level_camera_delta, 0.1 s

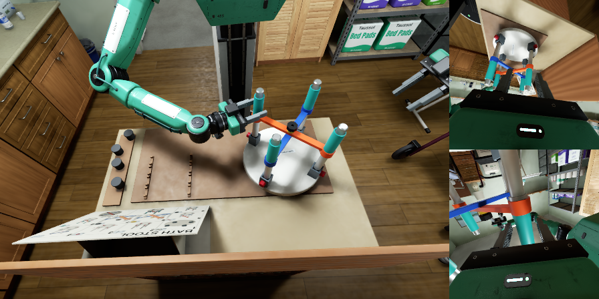R 83 531 505, 92 -1 40, -40 -1 92, 54. L 470 451 440, -63 76 -14, 21 0 -98, 50. Base. Camera 766, -5 84 54, 100 5 0

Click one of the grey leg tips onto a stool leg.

R493500498500500500500 L500500500 B500500500
